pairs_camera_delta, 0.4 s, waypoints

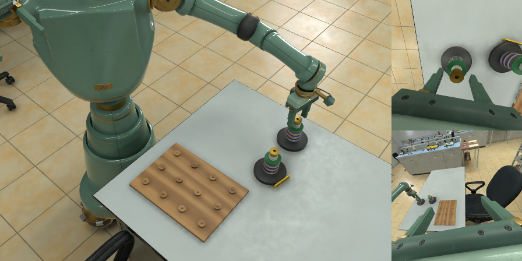R -394 -197 884, 74 67 5, -51 62 -60, 110. L 350 -41 1368, 0 68 73, -79 45 -42, 60. Base. Camera 1106, 0 -67 -74

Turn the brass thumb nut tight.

R: position x=+0 y=+0 z=+0 | L: position x=-13 y=-40 z=-34 rotation rx=+0.1 ry=+0.0 rz=+0.1 | base forward=+0 left=+0 turn_left=+0.0
